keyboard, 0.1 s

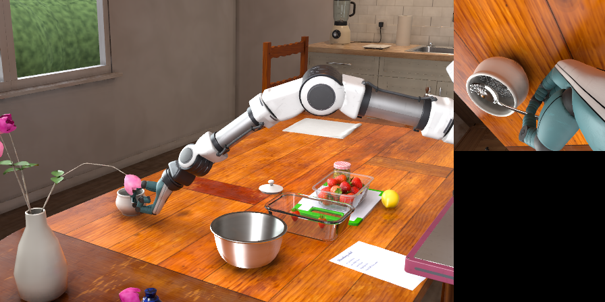R -270 577 1492, -98 9 16, 10 99 7, 0, tips 18 38 106, 19 50 108, 7 45 62, -10 43 55. Camera 643, 0 28 96, 100 0 0

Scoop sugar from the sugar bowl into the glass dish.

> d2 f1 s1 i3 q2 j1
